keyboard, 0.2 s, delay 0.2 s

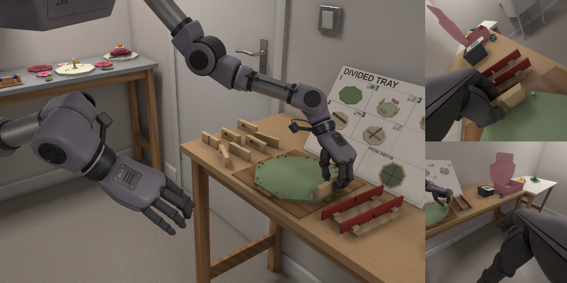R -104 430 631, 21 86 46, 91 0 -41, 96, tips 15 -12 123, 26 105 124, 5 106 125, -16 106 122, -40 102 103. L 317 572 918, 0 100 -4, -58 3 81, 13, tips 15 -33 124, 22 -61 126, 5 -61 126, -12 -43 56, -28 -40 51. Base. Camera 610, -1 43 90, 100 1 0

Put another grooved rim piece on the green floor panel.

L> a11 r26 w11 q3 z20 thumb 0 4 0 index 0 -3 0 middle 0 -4 0 ring 0 0 2 little 1 1 4
